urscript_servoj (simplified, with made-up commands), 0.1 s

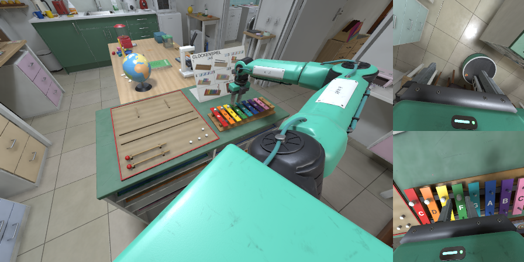R joints 62 98 -74 92 -87 78 17, 404 -707 87, 0 0 -100, -39 -92 0, 32. L joints -6 115 19 114 117 -90 29, 442 445 319, 0 0 -100, 0 -100 0, 110. Torso joints 567. Base. Head -46 48. Camera 107 -58 576, 46 -48 -75, -72 -69 0
right: servoj([1.0823, 1.7047, -1.2831, 1.6016, -1.5175, 1.3690, 0.2993])
right: rq_move(180)
left: servoj([-0.1084, 2.0047, 0.3235, 1.9832, 2.0452, -1.5718, 0.5088])
left: rq_move(0)
set_torso([0.567])
set_base([0.000, 0.000, 0.0000])
set_head([-0.8083, 0.8396])

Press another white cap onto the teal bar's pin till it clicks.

right: servoj([1.0915, 1.7078, -1.2415, 1.6870, -1.5263, 1.4188, 0.3846])
left: servoj([-0.1093, 2.0050, 0.3238, 1.9826, 2.0455, -1.5714, 0.5083])
set_base([0.000, 0.000, 0.0001])
